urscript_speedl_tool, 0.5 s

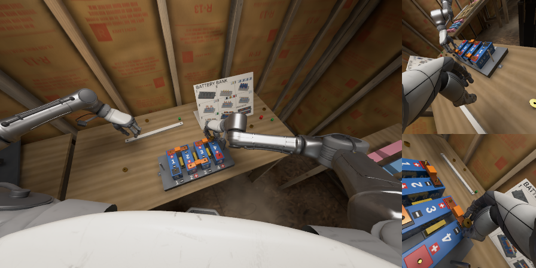R 60 636 417, 1 100 1, -75 0 67, 27, tips 15 29 134, 25 72 135, 6 72 135, -11 43 71. L -358 569 393, 0 100 0, -100 0 6, 28, tips 15 -28 135, 26 -73 135, 6 -72 135, -11 -43 71. Base. Head 5 55. Camera 761, 0 82 57, 100 0 0

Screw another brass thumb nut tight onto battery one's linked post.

speedl(in_tool([0.001, -0.001, 0.002, 0.01, 0.01, -0.01]), a=5) # right
rq_move(208) # right
set_thumb([0.000, -0.004, 0.000]) # right
set_index([0.000, -0.015, 0.000]) # right
set_middle([0.000, -0.014, 0.000]) # right
set_ring([0.000, 0.000, 0.000]) # right
speedl(in_tool([0.001, 0.000, 0.000, 0.00, 0.00, 0.00]), a=5) # left
rq_move(184) # left
set_thumb([0.000, 0.000, 0.000]) # left
set_index([0.000, 0.000, 0.000]) # left
set_middle([0.000, 0.000, 0.000]) # left
set_ring([0.000, 0.000, 0.000]) # left
set_base([0.000, 0.000, 0.000])
set_head([0.00, 0.00])
